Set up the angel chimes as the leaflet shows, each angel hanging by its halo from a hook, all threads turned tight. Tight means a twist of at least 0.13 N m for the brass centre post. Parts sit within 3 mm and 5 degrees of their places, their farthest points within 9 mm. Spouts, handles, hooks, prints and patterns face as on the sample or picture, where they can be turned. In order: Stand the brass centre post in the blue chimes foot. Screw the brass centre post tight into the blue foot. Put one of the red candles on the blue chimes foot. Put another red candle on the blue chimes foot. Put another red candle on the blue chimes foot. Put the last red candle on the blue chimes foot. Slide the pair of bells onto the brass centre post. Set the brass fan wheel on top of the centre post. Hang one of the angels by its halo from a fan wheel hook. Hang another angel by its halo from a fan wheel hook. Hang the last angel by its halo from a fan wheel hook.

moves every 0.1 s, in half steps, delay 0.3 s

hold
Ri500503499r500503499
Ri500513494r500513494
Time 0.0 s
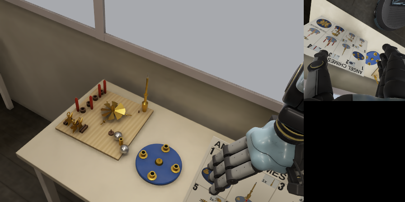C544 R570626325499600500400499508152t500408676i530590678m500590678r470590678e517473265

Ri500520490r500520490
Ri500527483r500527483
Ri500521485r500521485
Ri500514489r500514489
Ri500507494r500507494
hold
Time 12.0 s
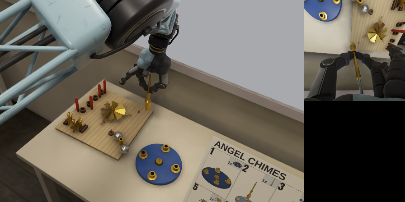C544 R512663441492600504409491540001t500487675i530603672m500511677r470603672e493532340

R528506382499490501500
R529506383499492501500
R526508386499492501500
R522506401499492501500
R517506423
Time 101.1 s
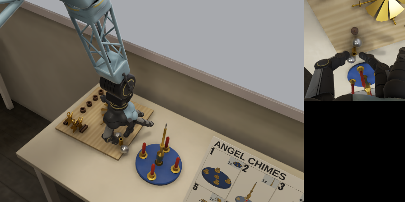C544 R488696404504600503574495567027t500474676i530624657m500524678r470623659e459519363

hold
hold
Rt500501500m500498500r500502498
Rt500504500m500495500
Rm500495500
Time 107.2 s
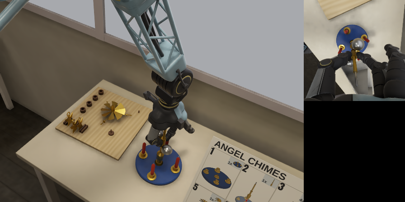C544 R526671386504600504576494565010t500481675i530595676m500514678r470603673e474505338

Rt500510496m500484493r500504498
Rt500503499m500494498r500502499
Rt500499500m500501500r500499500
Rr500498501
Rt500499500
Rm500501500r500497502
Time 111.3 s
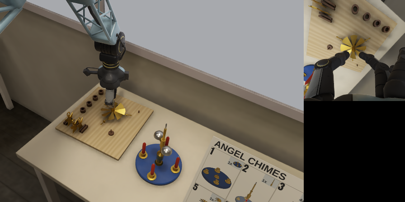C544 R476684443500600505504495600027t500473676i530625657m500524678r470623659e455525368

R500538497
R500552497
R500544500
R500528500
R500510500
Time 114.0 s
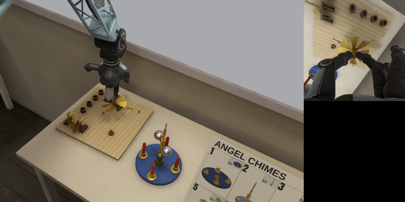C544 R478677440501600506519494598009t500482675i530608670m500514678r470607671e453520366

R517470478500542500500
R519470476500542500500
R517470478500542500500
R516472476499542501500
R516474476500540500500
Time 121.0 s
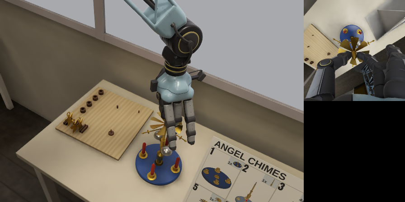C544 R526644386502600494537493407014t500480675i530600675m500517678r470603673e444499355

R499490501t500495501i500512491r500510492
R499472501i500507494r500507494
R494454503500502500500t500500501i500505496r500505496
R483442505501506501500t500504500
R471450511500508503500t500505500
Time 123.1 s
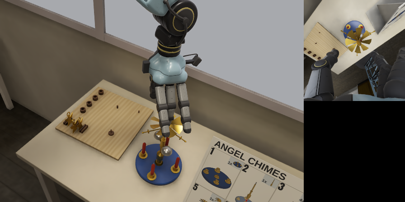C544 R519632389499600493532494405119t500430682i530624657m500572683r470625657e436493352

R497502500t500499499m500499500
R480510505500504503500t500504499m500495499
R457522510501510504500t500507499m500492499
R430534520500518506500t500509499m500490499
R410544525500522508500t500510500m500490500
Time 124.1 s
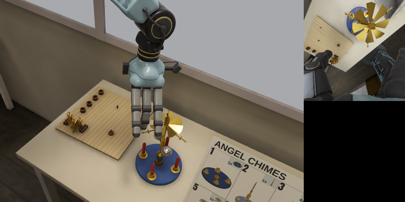C544 R501641394493600494517496402130t500422676i530624657m500575678r470625657e430494356

R411570541503522509500t500508499m500489500
R411572541503522509500t500508499m500489500
R413572539503522509500t500508500m500489500
R413574539505522509500t500508500m500489495
R414572541505522509500t500509500m500488490
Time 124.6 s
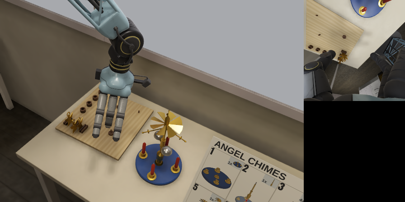C544 R478658403485599498498497400103t500432676i530624657m500558678r470625657e425501364

R417570538504522507500t500510500m500489486
R423564538504520507500t500510500m500490487
R434554530506516506500t500509498m500491492
R454538522504512504500t500510493m500490497
R476520512t500511488m500490499
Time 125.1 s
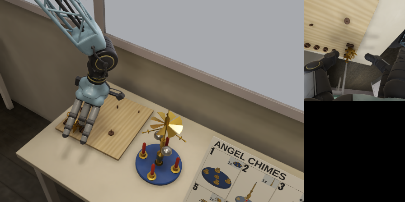C544 R456676414478597504478499402072t500443676i530624657m500539668r470625657e422511372

R491506505501502501500t500511484m500494499
R500500500t500510488m500496500
Rt500509493m500498500
Rt500507498
Rt500506500
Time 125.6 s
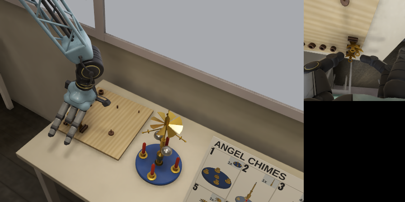C544 R446685419476597507470500405044t500459667i530624657m500525660r470625657e421516376

Rt500505501
Rt500502500m500499499
Rt500503499i500498501m500495498r500499501
Rt500501500i500500499m500499500r500500499
Ri500501499m500499500
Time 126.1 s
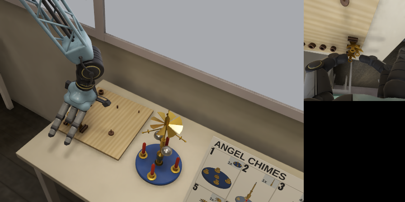C544 R446685419475597508470500405028t500471658i530624657m500523660r470625657e421516376

Rt500504499i500497503m500495498r500498501
Rt500502500i500501500m500502500r500503497
Rm500503501r500503497
R499510501i500502498r500503497
R497526506
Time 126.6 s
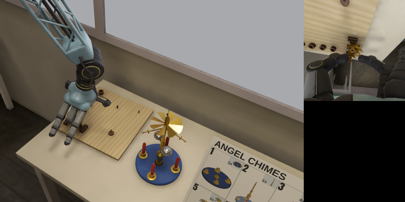C544 R446685419475597508470500405023t500474657i530624658m500520659r470620661e421516375

R497536508r500503497
R498534507
R500522503
hold
Rr500506495
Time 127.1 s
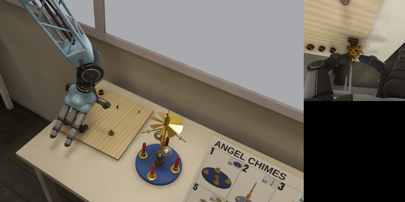C544 R446689419475597508470500405024t500475658i530624657m500522660r470616664e422519377

hold
hold
Rt500502500m500498500r500507493
Rt500505500m500495500
hold
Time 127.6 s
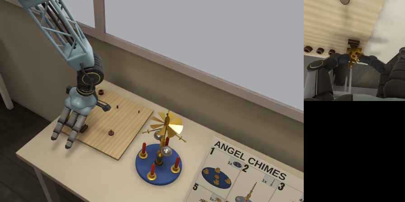C544 R446692420475597508470500405024t500475657i530625657m500522660r470617663e423522378

Rt500504500m500495500
Rt500503500m500495500
Rt500503500m500495500
Rt500503500m500495500
Rt500499500m500499500
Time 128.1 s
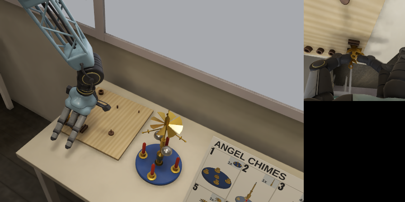C544 R446692420475597508470500405014t500480658i530625657m500517660r470619662e423522378

Rt500500499i500498502m500498498r500504496
Rt500502498i500493506m500496497r500500499
Ri500493506r500497502
Rt500503499i500492506r500496503
Ri500492506m500496498r500498501
Ri500492506r500500499
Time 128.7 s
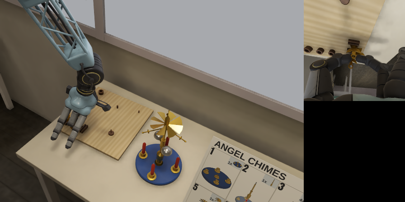C544 R446692420475597508470500405009t500481657i530622659m500513659r470618663e423521378

Ri500492505r500502499
Ri500492505r500503498
R500488500i500493504
R500470500i500493504
R509454497
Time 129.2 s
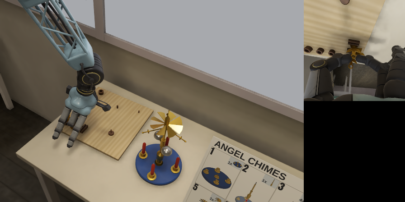C544 R446692420475597508470500405009t500481658i530610668m500513659r470607671e423522378

R523452489500498500500
R543450475
R563444459
R576438443500498500500
R579440432
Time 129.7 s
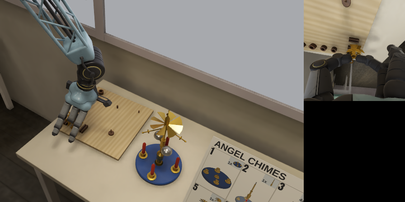C544 R447684419475597508470500405009t500481658i530601673m500513660r470609670e422516375

R579442427
R576442427499498501500
R575444422
R575446422497496500500
R577446421
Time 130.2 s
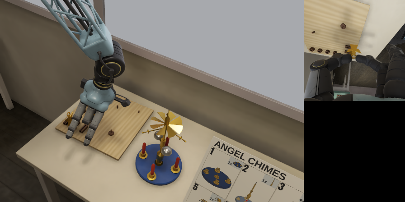C544 R465670405475597508471501404009t500481658i530601673m500513660r470609670e430505366

R576444424
R578446422500498500500
R579448424
R586452428
R590454435
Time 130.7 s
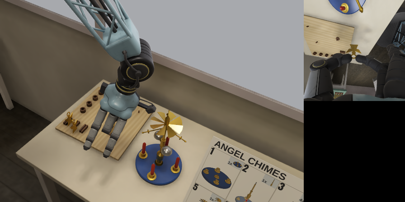C544 R484656386475597507473500404009t500481658i530601673m500513660r470609670e438495354

R599462441
R604470450499502501500
R613482461499504501500
R618494475499506499500
R619504491499508499500
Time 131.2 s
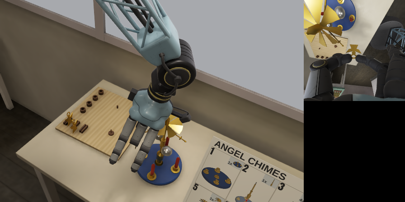C544 R506644369475597507474501403009t500481658i530601673m500513660r470609670e447491345

R614514507501510499500
R597522523501514499500
R574528534501518499500
R542534538501524499500
R516542534500532497500
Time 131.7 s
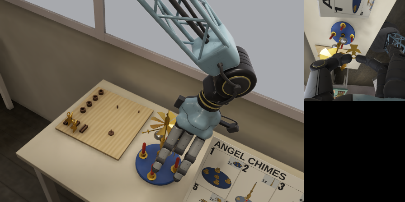C544 R535643364475596508469499405009t500481658i530601673m500513660r470609670e463501345

R498544521500536497500
R489542508501538499500
R487530501501528499500
R493514498501514499500
hold
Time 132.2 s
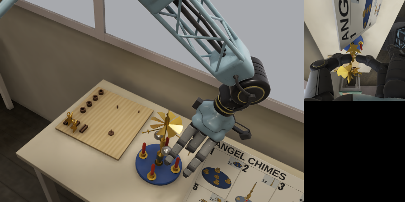C544 R545652371478597513449499414009t500481658i530601673m500513660r470609670e470512349

hold
hold
R490500504499502499500
R481498507497502497500
R477498511
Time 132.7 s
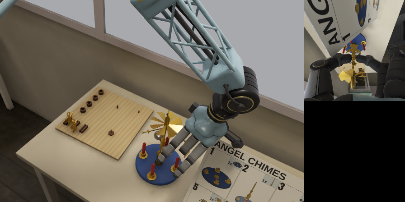C544 R544656371480597516438500421009t500481658i530601673m500513660r470609670e470513350

R483498511
R486500514
R487500512
R488502511
R494504508
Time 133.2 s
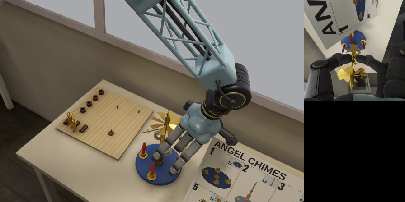C544 R540656373481597515437500422009t500481658i530601673m500513660r470609670e467511351

hold
hold
hold
R499500499500502500500m500497499r500502499
Rt500501500m500499500r500501500
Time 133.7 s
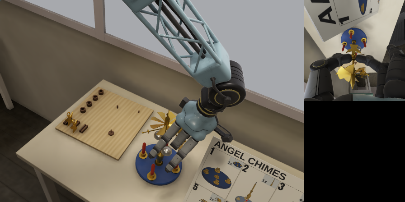C544 R538656376481597515437500422009t500481658i530601673m500513660r470609670e465511352

Rt500499500m500501500
R500498500r500499501
Rt500498500
Rt500498500i500502499m500502500r500501499
R500500500t500495500i500512493m500506500r500509494
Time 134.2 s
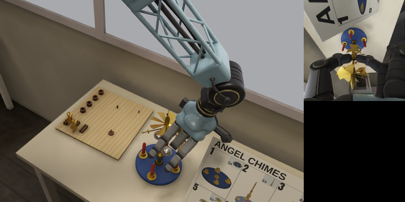C544 R538656375481597515437500423010t500481658i530601673m500514660r470609670e465511352

Rt500495500i500516490m500508500r500510492
Rt500497500i500516489r500511491
Ri500512490r500509492
Ri500508493r500507494
Ri500505496
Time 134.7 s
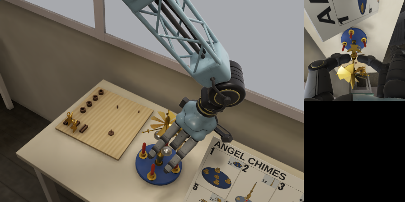C544 R538656375481597515437500423019t500477658i530611668m500519660r470614666e465511352

R500496500i500503498
R500476500
R497454500500498500500
R489432503500492500500
R477426505500484500500
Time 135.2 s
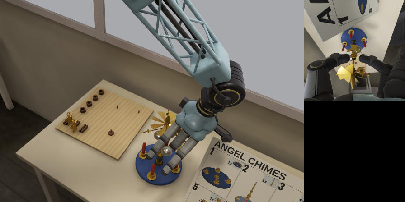C544 R538656375481597515437500423024t500475658i530624657m500523660r470624657e465511352

R467428512500472500500
R454440513499464501500
R447458517499460501500
R444474517499458501500
R443488519499458501500
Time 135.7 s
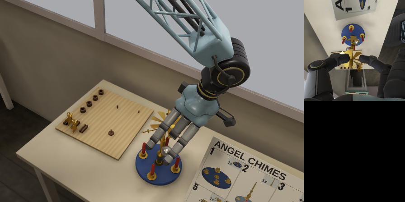C544 R534641376480597514445501416024t500475658i530624657m500523660r470624657e458502349

R443496519500458500500i500500499
R440502519501458501500
R440504519500458503500i500501499
R440508519499460501500
R437512521500460500500
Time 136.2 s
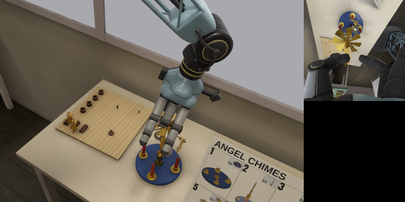C544 R521635381477597505478500402024t500475658i530624658m500523660r470624657e450495348

R437512521500458500500
R437512519500458500500
R440512519499458501500
R439512520499460501500
R440512521500460500500
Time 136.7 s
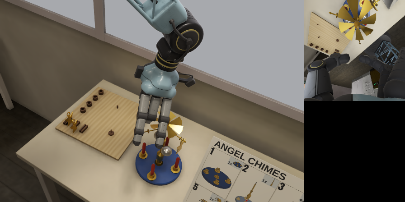C544 R505637385476597497514500401024t500475658i530625657m500523660r470624657e443493350

R440514521500458500500
R439514520500458500500
R440516521500458500500
R443516522500460500500
R446518522499460501500
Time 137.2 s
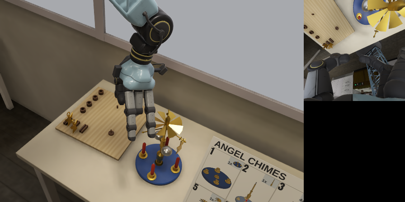C544 R490640390478597488548500412024t500475658i530625657m500523660r470624657e436492352

R451522522499458501500
R454524525500458500500
R460526525500458500500
R461526523500460500500
R466528525500460500500
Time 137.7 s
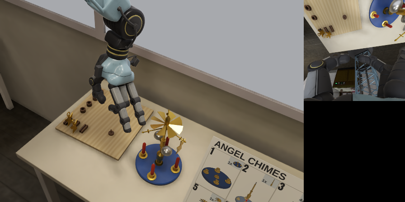C544 R476645395484597481576500435024t500475658i530625657m500523660r470624657e429492355

R466530525500460500500
R466530525500458500500
R466530525500458500500
R466530525500458500500
R466532525500460500500
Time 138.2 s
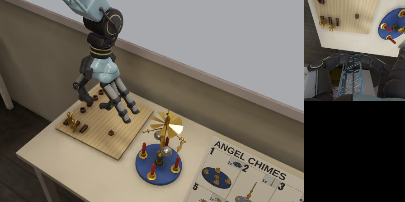C544 R467652401491597476594500466024t500475658i530625657m500523660r470624657e424496360

R467532526501460499500
R468532525500458500500
R468532525500458500500
R468532525500458500500
R466532525501460499500
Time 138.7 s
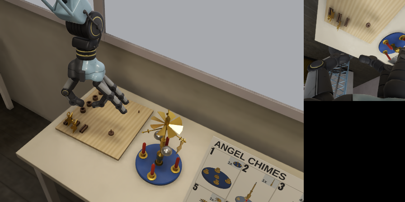C544 R459659407500597474600500502024t500475658i530625657m500523660r470624657e419501365

R467532523500460500500
R466532525500458500500
R468532525500458500500
R467532526503458500500
R468532525501460499500
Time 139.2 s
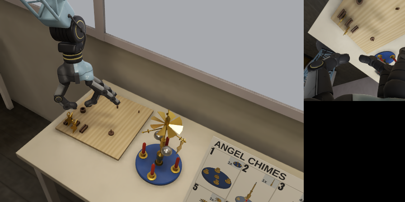C544 R452667413509597476594500534024t500475658i530625657m500523660r470624657e414506370

R468532525500460500500
R467532523500458500500
R467532523500458500500
R468532522500460500500
R470532523500462500500
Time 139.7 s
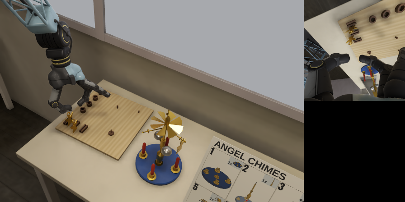C544 R443676420517597481573500568024t500475658i530625657m500523660r470624657e408511374

R473528521503464500500
R481516512503478500500
hold
hold
R501500499500500500500
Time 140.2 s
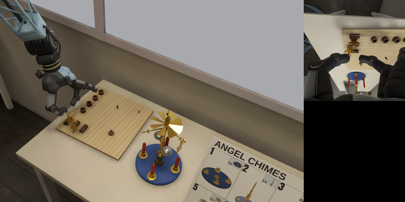C544 R436684426523597488546501589024t500475658i530625657m500523660r470624657e403516378

hold
R501510499
R503526497
R501538496
R499536499
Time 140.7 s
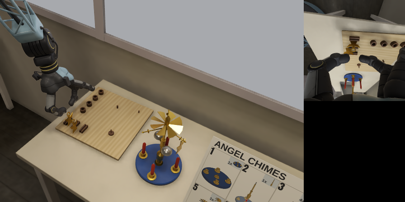C544 R435685426523597489542500591024t500475658i530625657m500523660r470624657e402517378

R499524499
R500510500
hold
hold
R500500500
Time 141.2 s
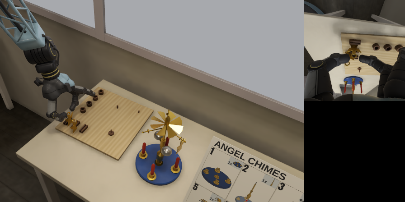C544 R435692426523597489543500590024t500475658i530625657m500523660r470624657e402522381

Rt500502500m500499500
Rt500505500m500495500
hold
Rt500504500m500495500
Rt500503500m500495500
Rt500503500m500495500
Rt500503500m500495500
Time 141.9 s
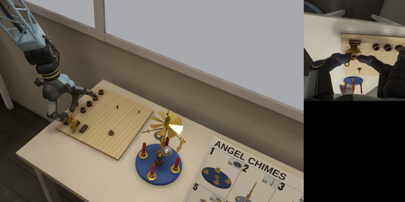C544 R435692426523597489543500590017t500479658i530625657m500519660r470624657e402522381

Rt500499500m500499500
Rt500501498i500497502m500498498r500498502
Rt500502498i500493506m500496497r500494505
Ri500493506r500493506
Rt500503499i500492506r500492506
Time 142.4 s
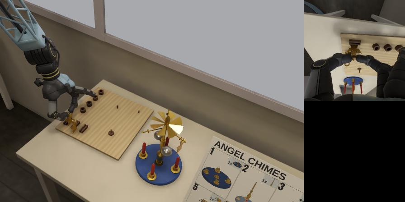C544 R435692426523597489543500590010t500481658i530625657m500514660r470624657e402522381

Ri500492506m500496499r500492506
Ri500492506r500492506
Ri500492505r500492505
Ri500492505m500495498r500492505
R500486500i500493504r500493504
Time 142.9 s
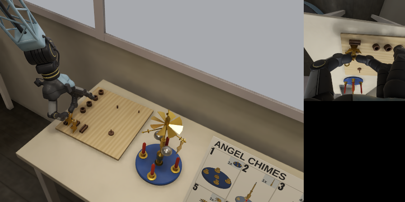C544 R435692426523597489543500590009t500482657i530613666m500514660r470613666e402522381

R500464500i500493504r500493504
R501434496500496500500
R504410487499492499500e509426455
R515402478499486499500e515418447
R528412468500482500500
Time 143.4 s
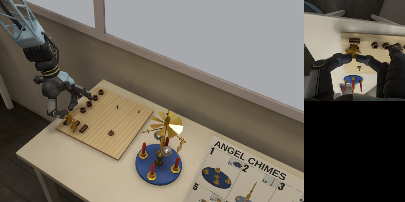C544 R435688426523597489542500591009t500482658i530602673m500514660r470602673e402520380

R550430454499478501500
R570444443499474501500
R588456435499470499500
R593466430499470499500
R598474428497470500500
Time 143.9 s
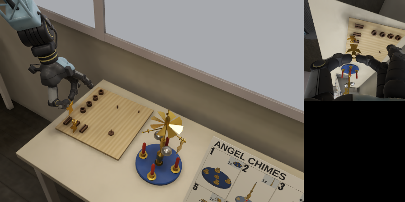C544 R442667419525597493528500596009t500482658i530600674m500514660r470601674e406502367

R600480428499472501500
R600482428500472500500
R598484428500472500500
R596484430499472499500
R599486433499472499500
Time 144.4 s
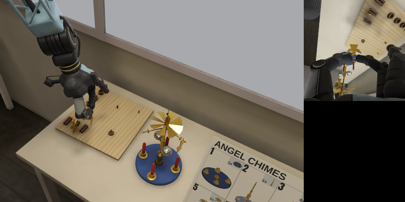C544 R466659401526597499502500600009t500482658i530600674m500514660r470601674e421490355

R599488436500472500500
R597490440500474500500
R590490449500476500500e569494450
R573494463500480500500e556498460
R550496480500486500500
